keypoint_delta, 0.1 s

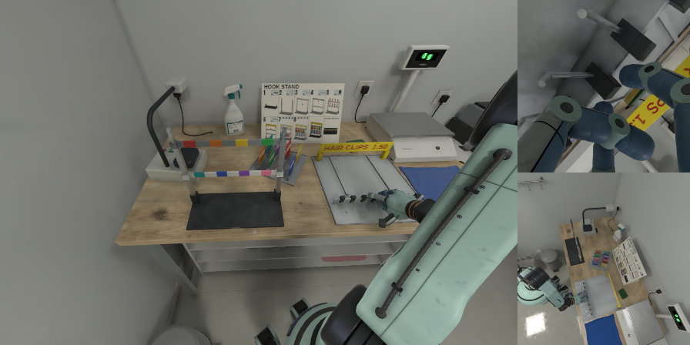R 447 579 441, -12 64 76, -12 -77 63, 34, tips 0 29 102, 20 11 147, -20 11 147. Base. Camera 626, 0 71 71, 100 0 0

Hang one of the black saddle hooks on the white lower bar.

R500500500500497503501504497t500500500i497498501m503498501 B500500500
